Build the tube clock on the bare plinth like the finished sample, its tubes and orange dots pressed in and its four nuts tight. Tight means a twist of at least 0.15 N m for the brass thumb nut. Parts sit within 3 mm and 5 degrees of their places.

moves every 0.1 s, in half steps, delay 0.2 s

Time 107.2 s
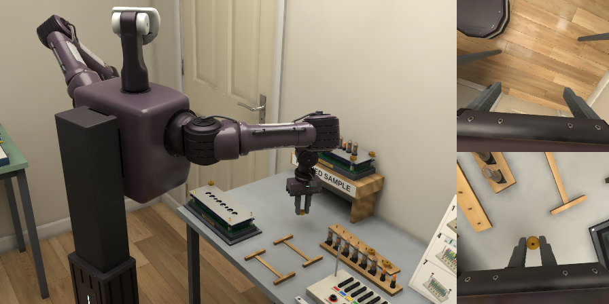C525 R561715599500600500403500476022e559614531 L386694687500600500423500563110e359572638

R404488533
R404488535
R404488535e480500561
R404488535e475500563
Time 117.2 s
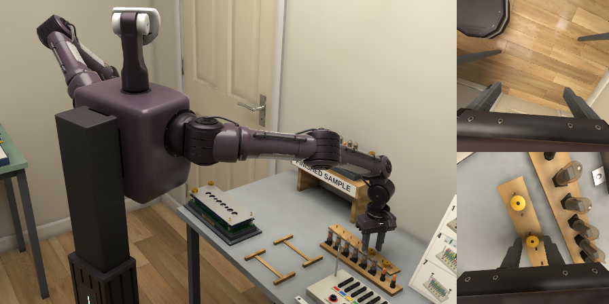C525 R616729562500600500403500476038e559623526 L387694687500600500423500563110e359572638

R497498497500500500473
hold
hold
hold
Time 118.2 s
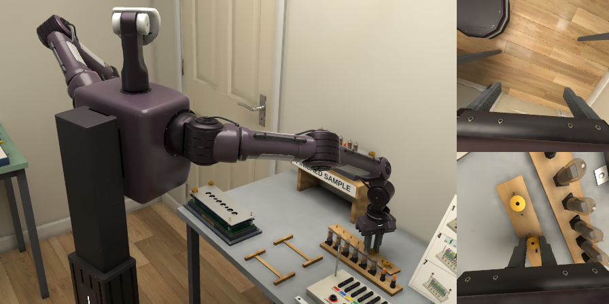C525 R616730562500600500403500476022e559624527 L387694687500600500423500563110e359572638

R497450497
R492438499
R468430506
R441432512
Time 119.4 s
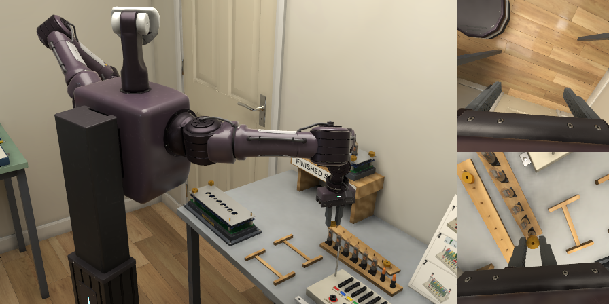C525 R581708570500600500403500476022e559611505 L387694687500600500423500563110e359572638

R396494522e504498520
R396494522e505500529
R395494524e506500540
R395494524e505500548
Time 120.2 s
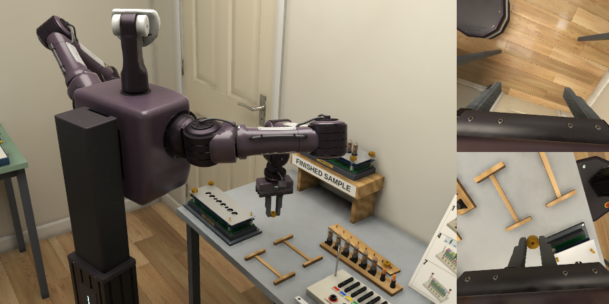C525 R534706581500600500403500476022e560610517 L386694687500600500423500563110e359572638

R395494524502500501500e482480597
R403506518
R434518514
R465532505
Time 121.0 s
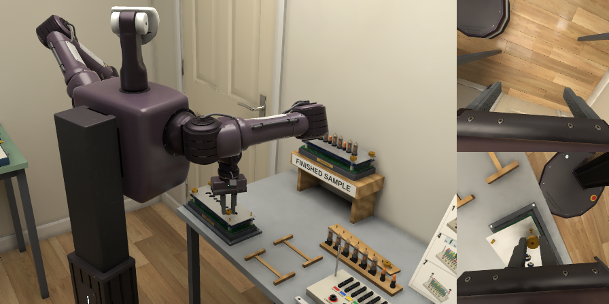C525 R501710588500600500403500476022e554612547 L386694687500600500423500563110e359572638

R503498491
R506500483
R506500483
R504502487
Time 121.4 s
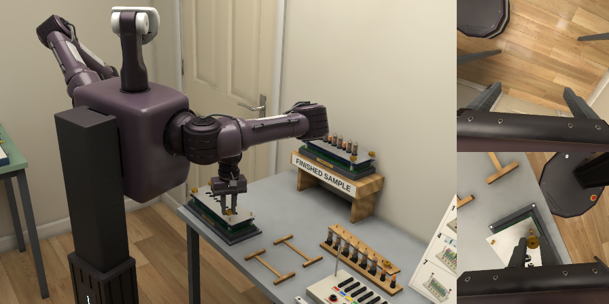C525 R501710587500600500403500476022e555612546 L386694687500600500423500563110e359572638

R503504492
R499506496
R499508497
R501510498
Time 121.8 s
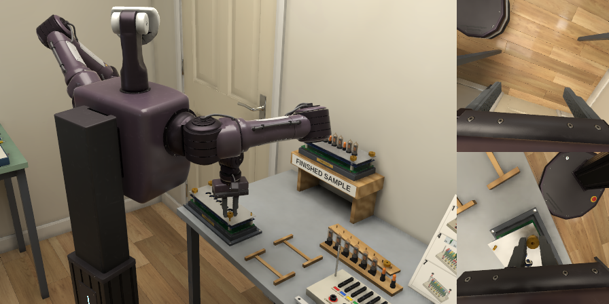C525 R502711585500600500403500476022e556613544 L386694687500600500423500563110e359572638

R501510498
R501510496
hold
hold
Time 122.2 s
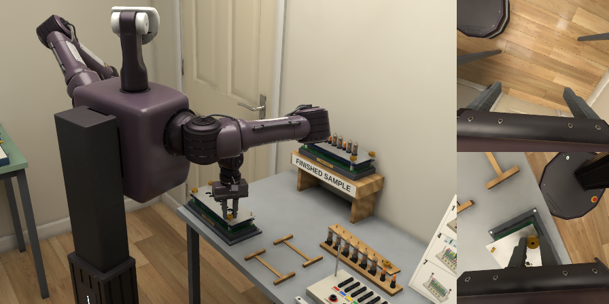C525 R502713585500600500403500476022e555614544 L386694687500600500423500563110e359572638

R501500498500500500516
hold
hold
hold
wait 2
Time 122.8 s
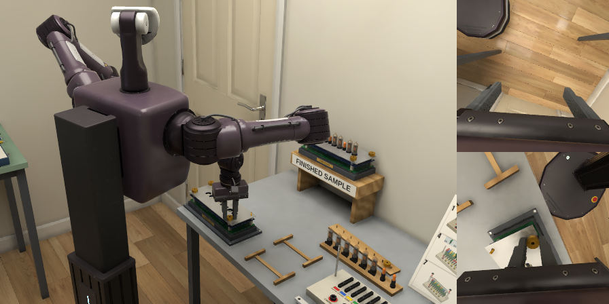C525 R502714585500600500403500476022e555614544 L386694687500600500423500563110e359572638

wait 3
R499500496
hold
R501500496
hold
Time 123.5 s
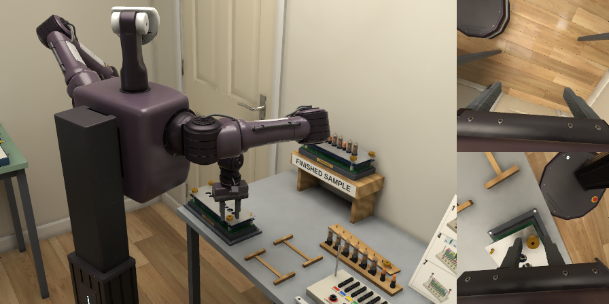C525 R502714585500600500403500476038e555614544 L386694687500600500423500563110e359572638

hold
hold
R510478495
R525460489
R556466479e516470440
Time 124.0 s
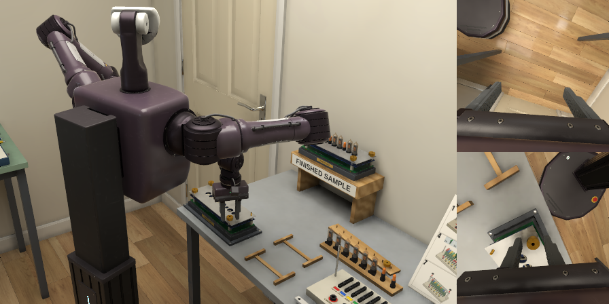C525 R502714585500600500403500476038e556615544 L386694687500600500423500563110e359572638

R584482469e518476415
R598494465
R601500464
R601502464
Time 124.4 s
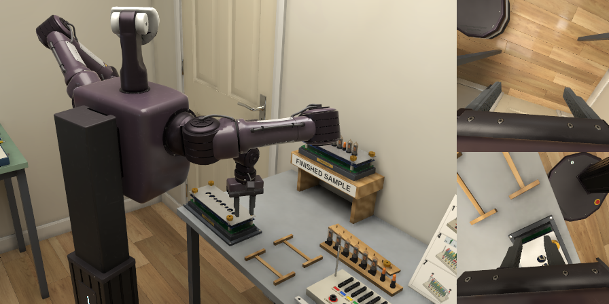C525 R517707581500600500403500476038e559609531 L386694687500600500423500563110e359572638

R598504465
R597504467e494500437
R598502465e492496449
R598502465
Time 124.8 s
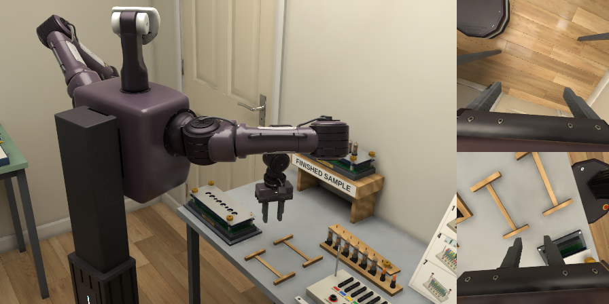C525 R539708573499600500403499476038e560609511 L386694687500600500423500563110e359572638

R598502465
R598504465
R600502466
R598502465
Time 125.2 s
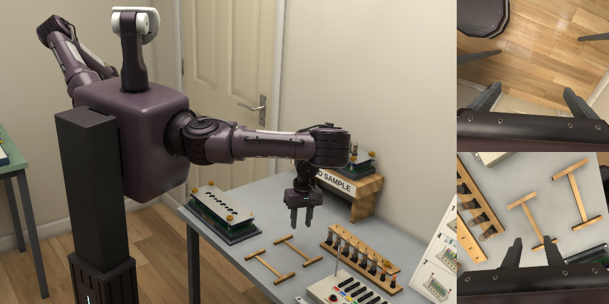C525 R561709566499600500403499476038e558610500 L386694687500600500423500563110e359572638

R598502465e501496504
R597502467e504494514
R599500468e506498521
R597502467e508498528
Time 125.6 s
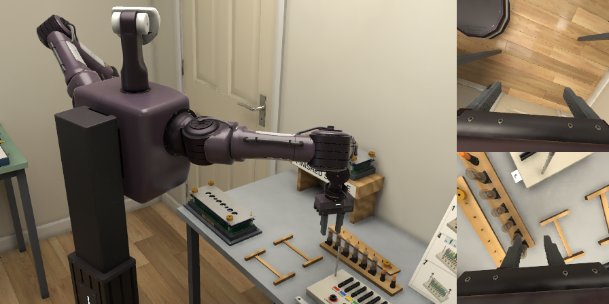C525 R583710559499600500403499476038e557610497 L387694687500600500423500563110e359572638

R597502467e510506539
R597502467e513516542
R594508466e513518555
R586524470
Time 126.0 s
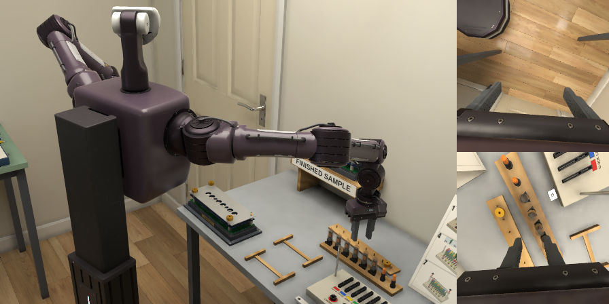C525 R606710552499600500403499476038e559610502 L387694687500600500423500563110e359572638

R574538474
R544548483499500497500
R513550494
R499532497
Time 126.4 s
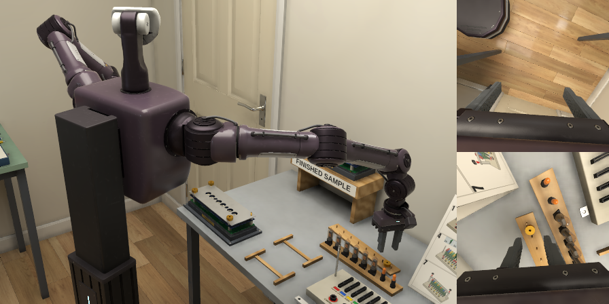C525 R623717547499600500403499476038e560616516 L387694687500600500423500563110e359572638

hold
R497498497
hold
hold
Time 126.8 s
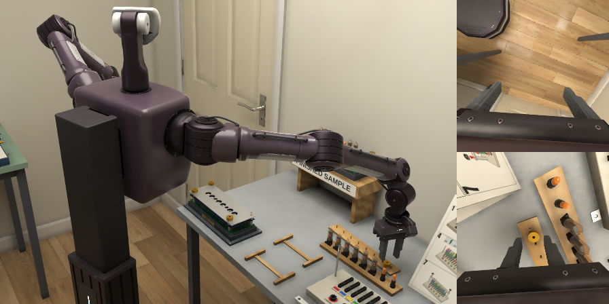C525 R624723546500600500403500476038e560621521 L387694687500600500423500563110e359572638

hold
hold
R496498499
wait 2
R496510501
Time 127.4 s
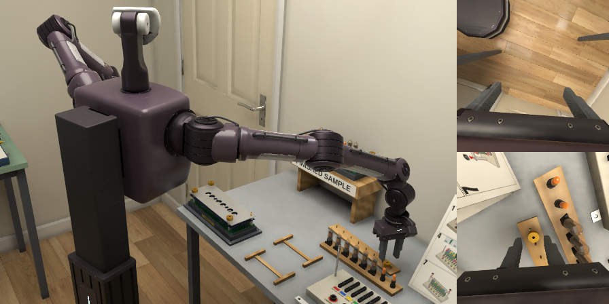C525 R624723546500600500403500476038e560621521 L387694687500600500423500563110e359572638

R496524501
R496528499
R496524499
R498514499
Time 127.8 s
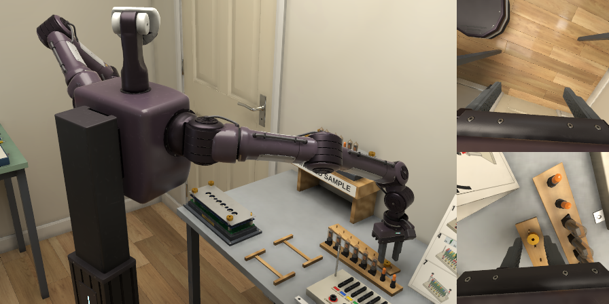C525 R624727547500600500403500476038e560623522 L387694687500600500423500563110e359572638

hold
hold
R496498499500500500473
hold
hold
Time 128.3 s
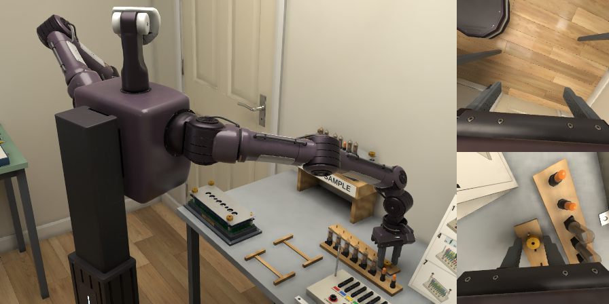C525 R624729547500600500403500476038e559626524 L387694687500600500423500563110e359572638

hold
hold
hold
hold
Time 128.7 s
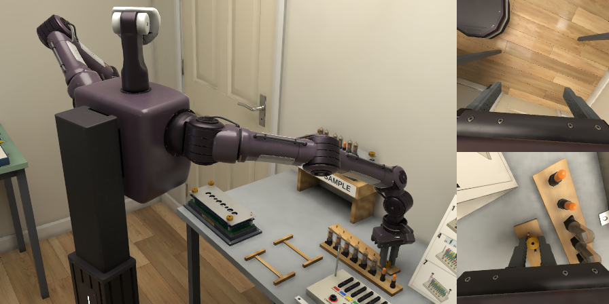C525 R624729547500600500403500476020e559626524 L387694687500600500423500563110e359572638

hold
R496482499
R496466499
R497450497
R492440497
R472430509
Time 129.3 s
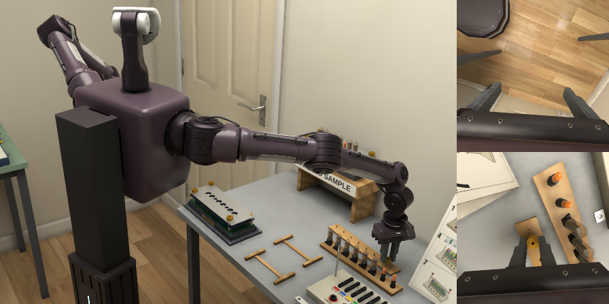C525 R624725547500600500403500476020e560623522 L387694687500600500423500563110e359572638

R446430524
R423450535
R409476543
R404490546
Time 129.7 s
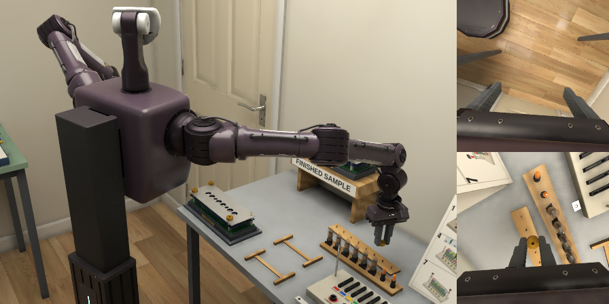C525 R616711550501600500403501476020e560614511 L387694687500600500423500563110e359572638

R404492546
R404494548
R402494545
R403494543
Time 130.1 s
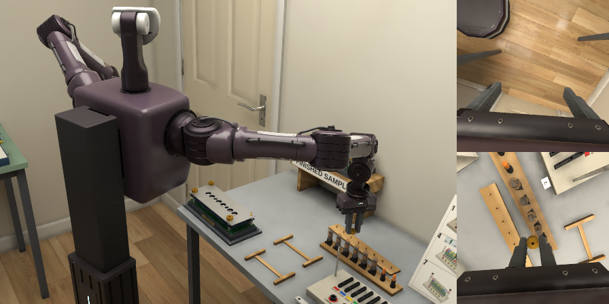C525 R595708561501600500403501476020e559612502 L387694687500600500423500563110e359572638

R403494543
R402494545e506496525
R404494546e507492536
R404494546
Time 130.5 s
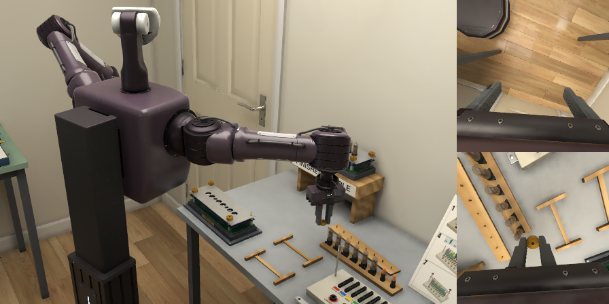C525 R573707571501600500403500476020e559613502 L387694687500600500423500563110e359572638

R405494544
R405494544
R405494544e504498565 Le504502501
R405494544e502494570
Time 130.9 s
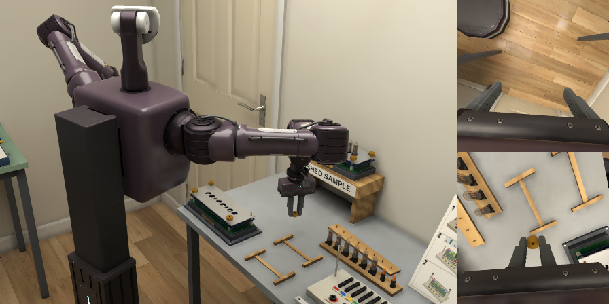C525 R552706581500600500403500476020e560612511 L387694687500600500423500563110e359572638

R405494544e494484580 Le499506502
R405498544e490484585
R413502540e485502582
R438518528e485514563
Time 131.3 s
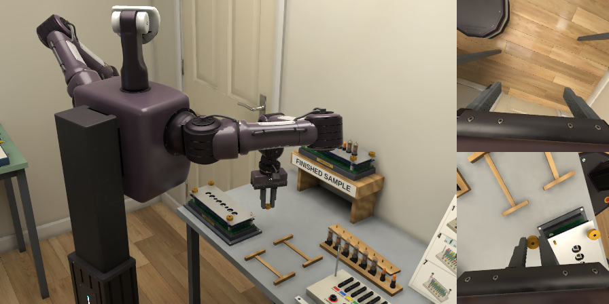C525 R531705591500600500403500476020e560610527 L387695687500600500423500563110e359572638

R468532513e492518535
R491522503
hold
hold
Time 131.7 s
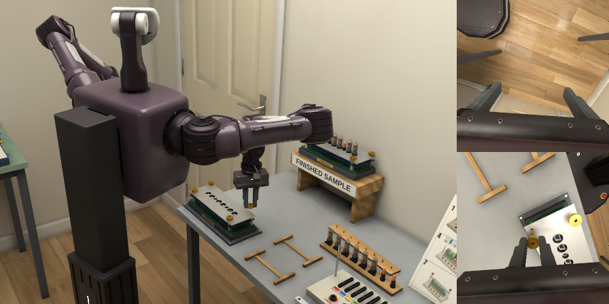C525 R519709597500600499403500476020e557612540 L386694687500600500423500563110e359572637

hold
hold
hold
R501500496
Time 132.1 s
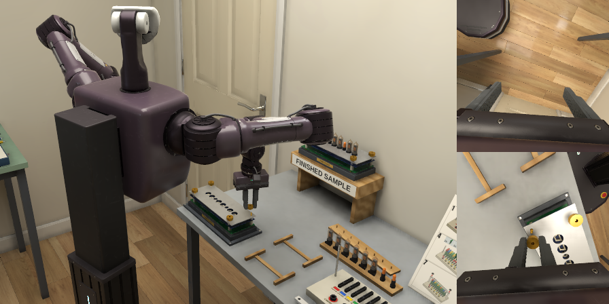C525 R519710597500600500403500476020e557613540 L386694687500600500423500563110e359572638

R504500495
hold
hold
hold
R501498490
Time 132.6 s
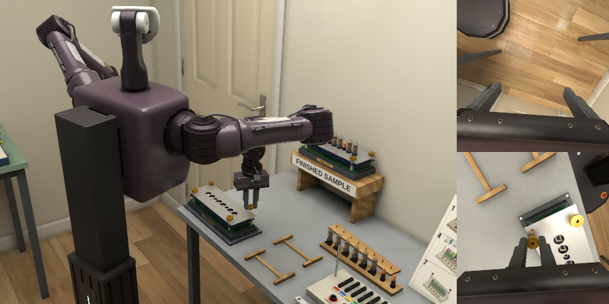C525 R520710597500600500403500476020e557613540 L386694687500600500423500563110e359572638

R503500484
R506500483
R503502486
R501504492
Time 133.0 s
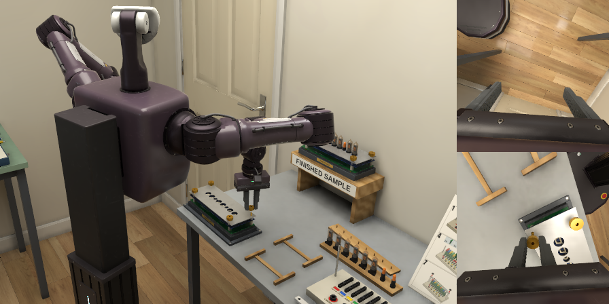C525 R520710595500600500403500476020e557613539 L386694687500600500423500563110e359572638

R501506496
R501508498
R501510498
R499510496
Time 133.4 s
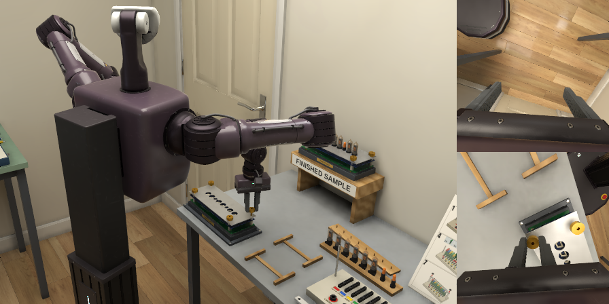C525 R521711594500600500403500476020e558613537 L386694687500600500423500563110e359572638

R501510496
hold
hold
R501500496
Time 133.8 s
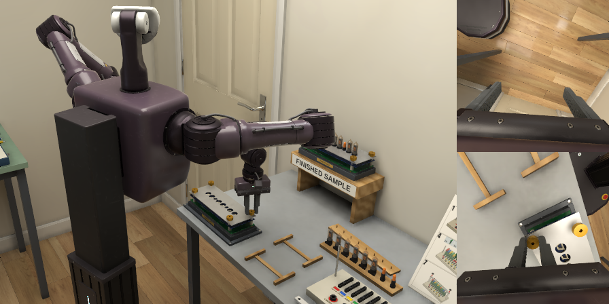C525 R520714594500600500403500476020e558614538 L386694687500600500423500563110e359572638

hold
R501500496500502500518
hold
hold
hold
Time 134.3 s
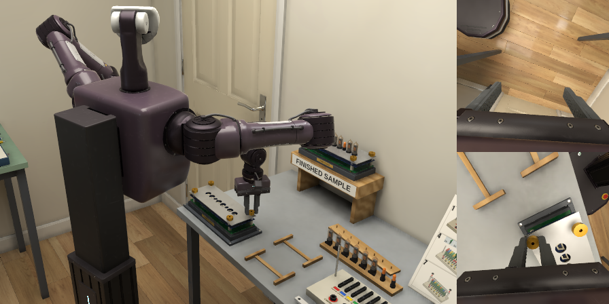C525 R520714594500600500403500476020e558615538 L386694687500600500423500563110e359572638

hold
hold
hold
hold
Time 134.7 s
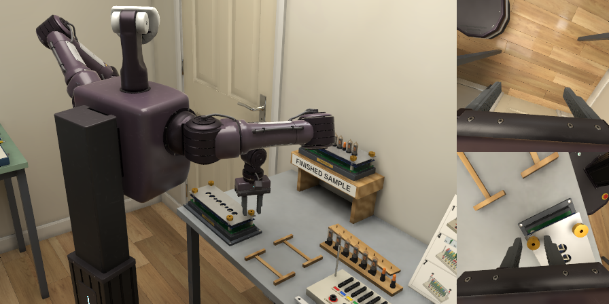C525 R521714594500600500403500477038e558615537 L386694687500600500423500563110e359572638

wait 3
L499498496500498500500
L498498493501498498500
L497500491499496496500e487510496
L495500490499494496500e481514494
L494502487499494496500e481516494
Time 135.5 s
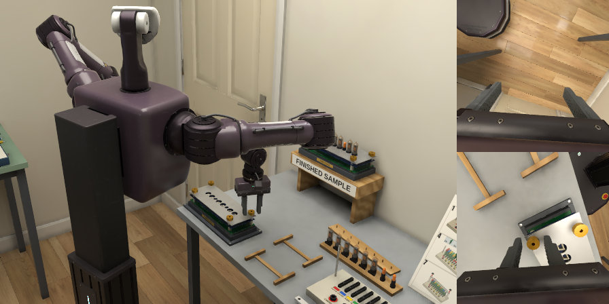C525 R521714594500600500403500477038e558615538 L386694686500600500422501563110e358572637

L497502484497492495500e479516493
L499504483496492492500e475520494
L503508480497492491500e471524492
L505510479497492491500e471528492
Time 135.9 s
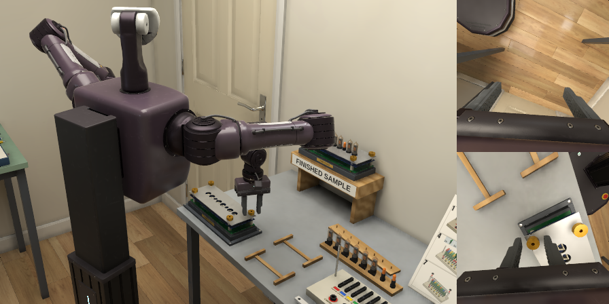C525 R520714594500600500403500477038e558615537 L385695684504600499419504559110e353575635

L511512474495492490500e471532492
L518514472494492487500e469538492
L525514468494494487500e469542492
L532516467494496487500e472546495
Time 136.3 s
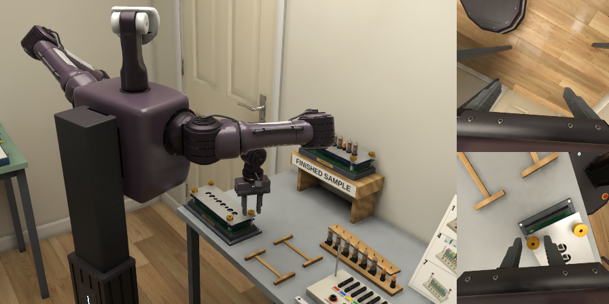C525 R520714594500600500403500477038e558615538 L387698680512599496416513553110e347580632

L541516465492496485500e475550498
L548516463491498484500e478554501
L557514462491500484500e484556505
L565512458491504484500e490558509
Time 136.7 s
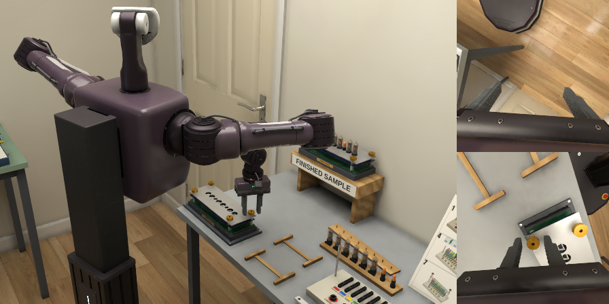C525 R521714594500600500403500477038e558615537 L394702674523597491416524549110e340589630

L571508458491508484500e496558513
L575504458492510487500e499560516
L580498457492512487500e509558522
L582494456492514487500e516550529
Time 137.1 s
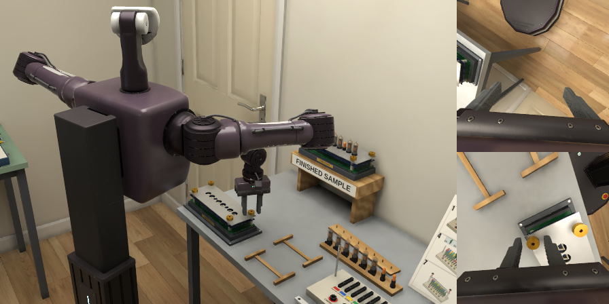C525 R520714594500600500403500477038e558615538 L408705665534592483421538549110e337601632

L580490455494518487500e521546532
L578484457498520489500
L572482455498522493500
L569478458500524494500e536532537
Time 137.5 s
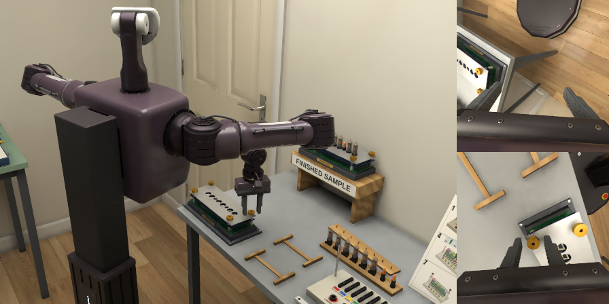C525 R521714594500600500403500477038e558615537 L426704657541587474431548554110e340612637

L562478460502524494500
L554476463505524497500e542518537
L545476467506526500500e547502541
L539474473509526503500e550480540
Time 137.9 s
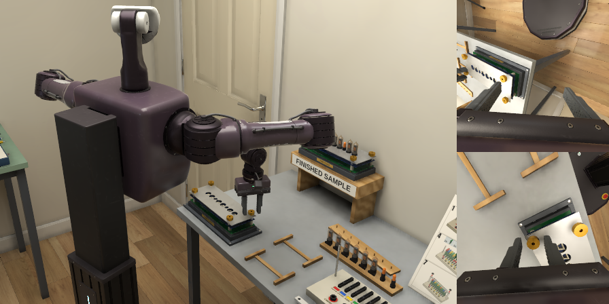C525 R521714594500600500403500477038e558614538 L441700648540585467445551565110e347619644

L531474477511524504500e549474537
L522474484513524506500e549472529
L515478488515522507500e546470526
L508478494516520508500e544464521
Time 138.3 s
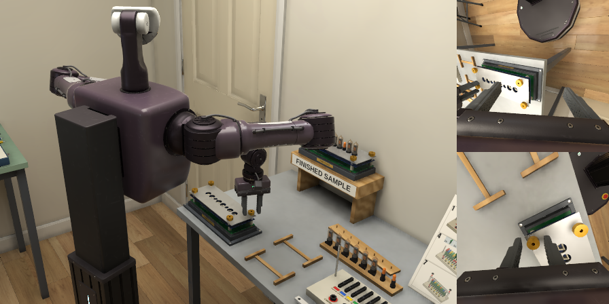C525 R521714594500600500403500477038e558615538 L450695642532588465458546578110e357616652

L503480499518518510500e540464520
L499480504518518510500e539460515
L495480509518516510500e534462511
L494480513518512510500e531462508
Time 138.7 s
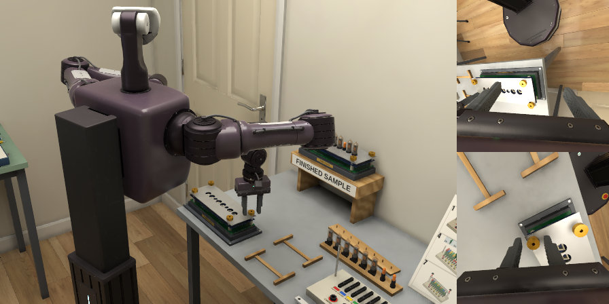C525 R521714594500600500403500477038e558615538 L452690641521594472468533589110e366609657

L491482514518510510500e528460505
L488482517516510510500e527460501
L488482517516508510500e522460499
L488482517514506509500e520464498
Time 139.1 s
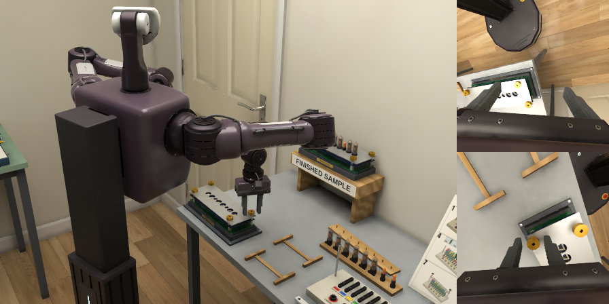C525 R521714594500600500403500477038e558615538 L451686644511598483476519595110e372600658

L489484515513506506500e516470497
L489486513511504506500e514474496
L490488511511502506500e514478496
L492490510509502505500e511482498
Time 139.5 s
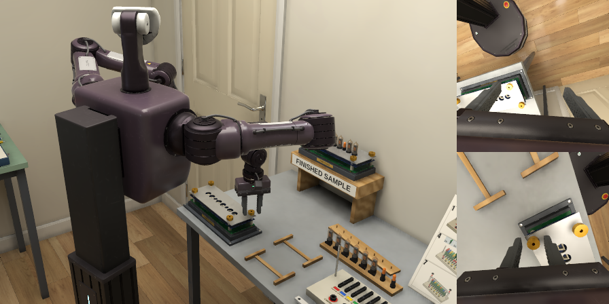C525 R521714594500600500403500477038e558615538 L449683648504600493480507598110e375592657

L494492506e507488498
L497494503502500501500
L498496499502500501500
hold
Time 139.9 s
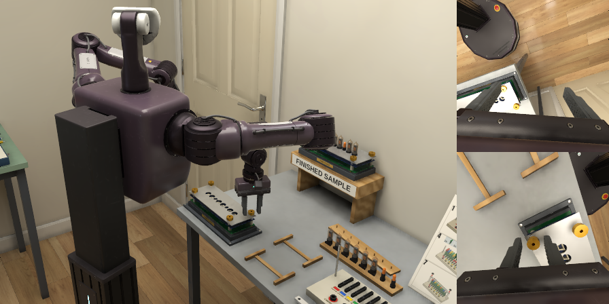C525 R521714594500600500403500477038e558615538 L447681651500600499482501598110e376588656

L501498498
hold
hold
hold
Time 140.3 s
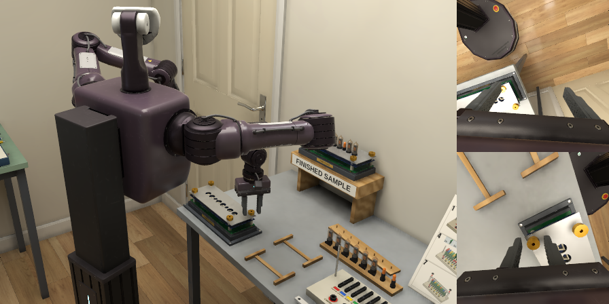C525 R521714594500600500403500477038e558615538 L447680651500600500482500598110e377588656

hold
L497498495
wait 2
R499488497500476500500 L523514495500486500489
R499478497502450501500e500476500 L547530491500470500472
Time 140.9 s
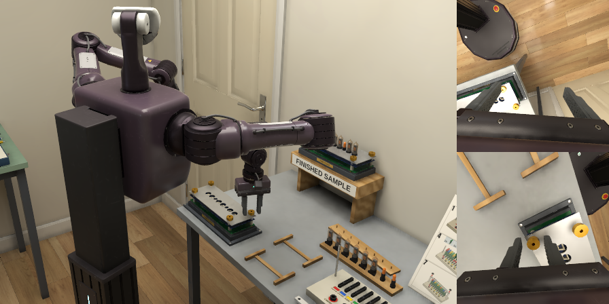C525 R521714594500600500403500477038e558615538 L447680651500600500482500598110e376588656

R499480497502426501500 L563544488500460500500
R495486496500410500500 L575550485500454500460
R491490495500402500500 L577552484500450500460
R491490495500400500500e498478506 L579552484503450499460
